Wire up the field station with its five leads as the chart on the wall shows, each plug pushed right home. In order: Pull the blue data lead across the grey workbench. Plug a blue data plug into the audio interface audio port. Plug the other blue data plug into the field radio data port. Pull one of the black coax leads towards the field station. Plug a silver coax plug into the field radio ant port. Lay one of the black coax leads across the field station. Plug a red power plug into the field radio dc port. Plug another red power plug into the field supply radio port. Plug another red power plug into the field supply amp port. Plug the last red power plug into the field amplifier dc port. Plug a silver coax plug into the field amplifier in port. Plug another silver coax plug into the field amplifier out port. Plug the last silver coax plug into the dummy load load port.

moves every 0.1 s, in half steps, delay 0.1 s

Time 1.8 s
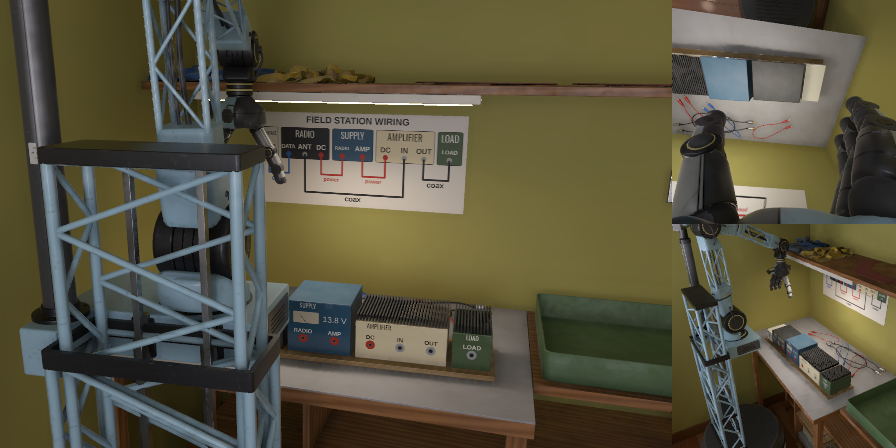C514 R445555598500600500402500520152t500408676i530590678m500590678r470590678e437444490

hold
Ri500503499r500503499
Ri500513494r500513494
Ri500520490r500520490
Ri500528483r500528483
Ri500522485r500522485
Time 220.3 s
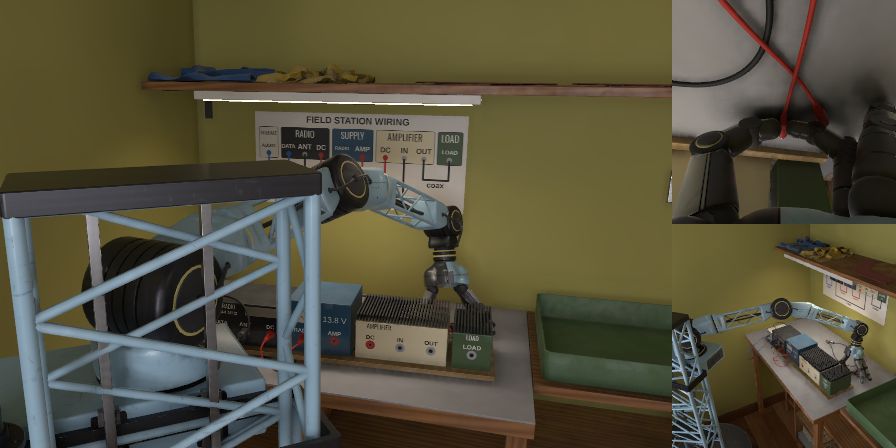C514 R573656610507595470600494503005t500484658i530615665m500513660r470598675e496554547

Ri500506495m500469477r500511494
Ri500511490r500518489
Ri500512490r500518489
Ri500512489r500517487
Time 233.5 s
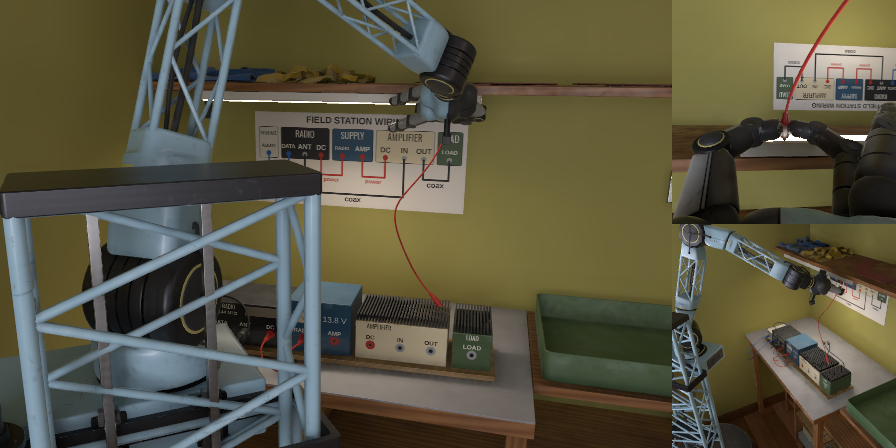C514 R561524587520541589403497523004t500487658i530621661m500514662r470624657e457448469

R453594529470498506500
R445598536466498509500
R441594535465500510500
R434592528468498512500
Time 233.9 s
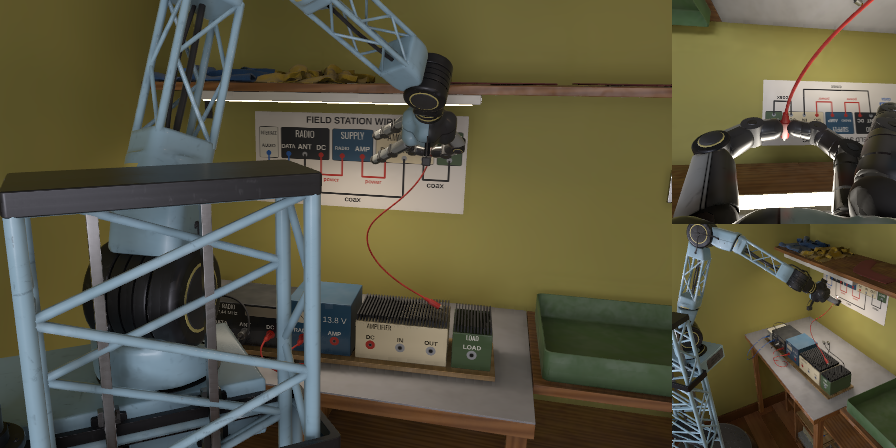C514 R550545593516560578403496522004t500487658i530621661m500514662r470624657e456451477

R426592521470498516500
R424594517474498519500
R422594516475496520500
R420592512476496522500
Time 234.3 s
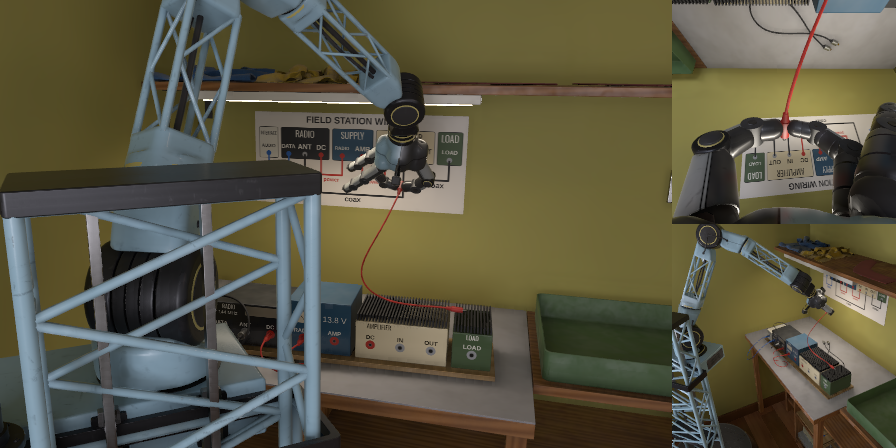C514 R534565598506577564403489523004t500487658i530621661m500514662r470624657e453454488

R423592505476496525500e498528554
R428588486477494528500
R436582466478492533500
R441578452480490537500
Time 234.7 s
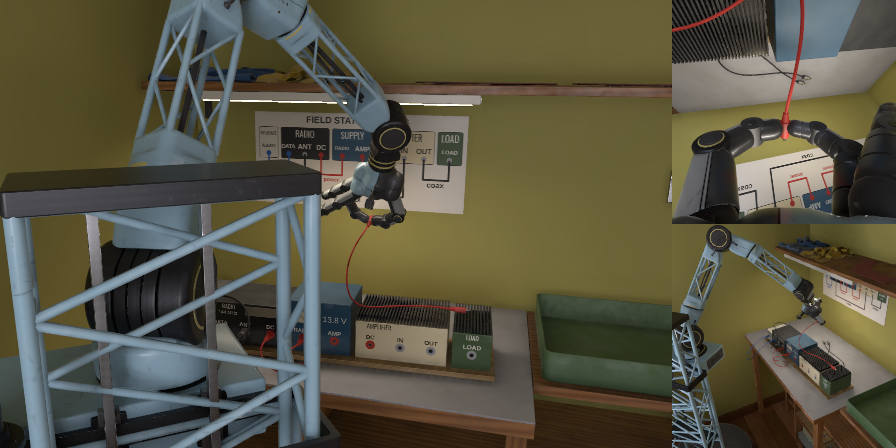C514 R516587595485586548407471522004t500487658i530621661m500514662r470624657e453461501

R445576442483488537500
R449572428485488533500
R455566416486490532500
R461560403490490529500
